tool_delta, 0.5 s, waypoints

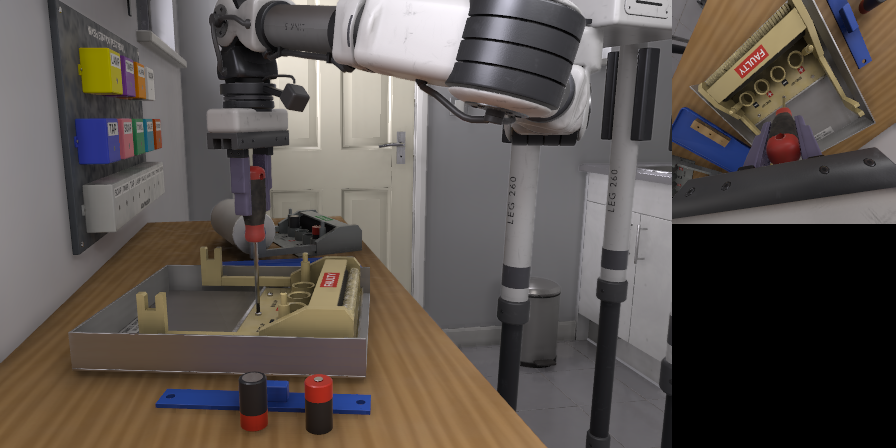R -109 107 712, 0 100 0, -47 1 -88, 31. Base. Camera 278, 0 19 98, 100 1 0

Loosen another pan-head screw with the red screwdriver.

R501502502501500369490 B500500500
